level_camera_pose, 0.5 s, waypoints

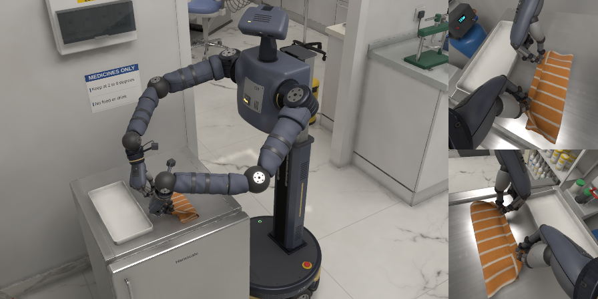R -308 1136 1415, 42 88 22, -23 34 -91, 0, tips 15 40 125, 24 52 126, 8 54 127, -10 42 57, -22 41 52. L -233 1135 1300, 41 88 25, 90 -34 -27, 0, tips 18 -42 124, 24 -53 126, 7 -51 126, -10 -42 57, -22 -41 52. Base. Camera 1174, -1 55 83, 100 3 0
R423784604542588522477534409000t500500500i500500500m500500500r500500500l500500500 L442784575541588525590466473000t500500500i500500500m500500500r500500500l500500500 B500500500

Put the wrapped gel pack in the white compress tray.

R426779601524597511446522419089t500455500i499546499m499544498r500499506l500498506 L448777569522597514597479490031t497519500i499483500m499481500r500501507l500501505 B500500499
